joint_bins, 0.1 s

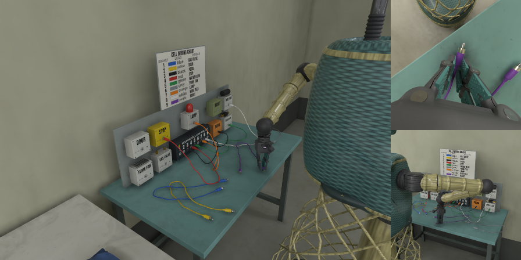R joints 82 55 57 132 -119 -63 -46, 441 -192 27, -4 5 -100, 76 65 0, 13. Torso joints 753. Base. Camera -26 971 775, 58 -71 -40, -79 -61 -3

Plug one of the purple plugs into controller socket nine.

132 130 132 131 135 123 133 0 127 128 128 128
